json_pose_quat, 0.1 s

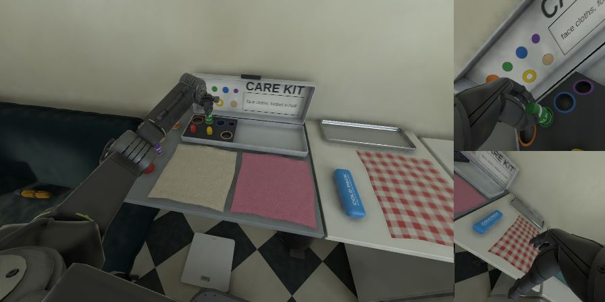R 350 -441 220, 0 0 -100, 100 0 0, 81, tips 13 -10 103, 18 89 104, 3 90 105, -11 90 102, -24 88 86. L 738 280 78, 7 0 -100, -99 -10 -7, 18, tips 12 -25 104, 20 -54 105, 4 -56 105, -8 -36 47, -18 -35 43. Base. Head 16 46. Camera 131 21 513, 67 19 -72, 28 -96 0
{"right": {"position": [0.350, -0.441, 0.220], "rotation": [0.002, -0.707, -0.707, 0.000], "gripper": 0.081, "thumb": [0.013, -0.010, 0.103], "index": [0.018, 0.089, 0.104], "middle": [0.003, 0.090, 0.105], "ring": [-0.011, 0.090, 0.102], "little": [-0.024, 0.088, 0.086]}, "left": {"position": [0.738, 0.280, 0.078], "rotation": [0.025, -0.741, 0.670, -0.025], "gripper": 0.018, "thumb": [0.012, -0.025, 0.104], "index": [0.020, -0.054, 0.105], "middle": [0.004, -0.056, 0.105], "ring": [-0.008, -0.036, 0.047], "little": [-0.018, -0.035, 0.043]}, "base": [0.000, 0.000, 0.000], "head": [0.280, 0.802]}

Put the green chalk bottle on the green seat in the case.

{"right": {"position": [0.350, -0.440, 0.221], "rotation": [0.001, -0.707, -0.707, 0.000]}, "left": {"position": [0.737, 0.280, 0.064], "gripper": 0.004, "thumb": [0.012, -0.027, 0.104], "middle": [0.005, -0.056, 0.105]}, "head": [0.277, 0.801]}
